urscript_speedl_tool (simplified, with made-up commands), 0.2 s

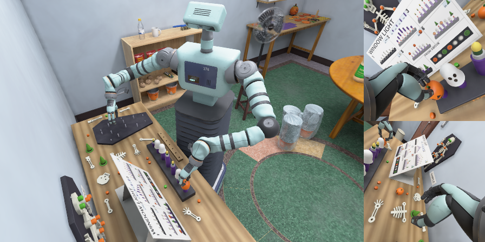R -379 707 852, 0 100 0, -5 0 -100, 45, tips 12 11 104, 20 68 105, 5 68 105. L 2 847 550, 0 100 -1, 72 1 69, 15, tips 12 -25 104, 20 -53 105, 5 -53 102. Base. Camera 957, -1 65 76, 100 2 0

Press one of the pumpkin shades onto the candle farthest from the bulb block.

right: speedl(in_tool([0.000, 0.004, 0.000, 0.00, 0.00, 0.00]), a=5)
right: rq_move(111)
right: set_thumb([0.000, 0.000, 0.000])
right: set_index([0.000, 0.007, 0.000])
right: set_middle([0.000, 0.007, 0.000])
left: speedl(in_tool([0.000, 0.000, 0.000, 0.00, 0.00, 0.00]), a=5)
left: rq_move(255)
left: set_thumb([0.000, 0.000, 0.000])
left: set_index([0.000, 0.000, 0.000])
left: set_middle([0.000, 0.000, 0.000])
set_base([0.000, 0.000, 0.00])
